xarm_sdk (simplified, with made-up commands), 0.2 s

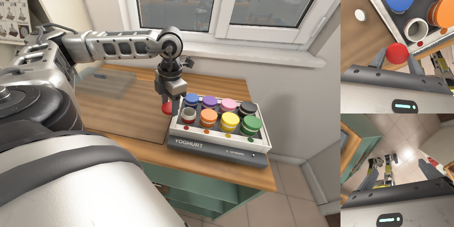R 310 -290 285, 0 0 -100, 0 -100 0, 110. L 340 310 125, -1 0 -100, -24 -97 0, 57. Base. Head 46 45. Camera 97 58 446, 49 50 -71, 72 -70 0
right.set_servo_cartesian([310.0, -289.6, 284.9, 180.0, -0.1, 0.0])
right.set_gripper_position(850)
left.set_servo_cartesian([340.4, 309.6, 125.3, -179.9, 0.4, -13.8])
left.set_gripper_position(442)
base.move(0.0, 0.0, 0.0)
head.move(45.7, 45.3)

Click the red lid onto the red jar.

right.set_servo_cartesian([310.0, -289.4, 284.9, 180.0, -0.1, 0.0])
left.set_servo_cartesian([373.3, 278.9, 136.3, -179.9, 0.3, -13.8])
left.set_gripper_position(357)
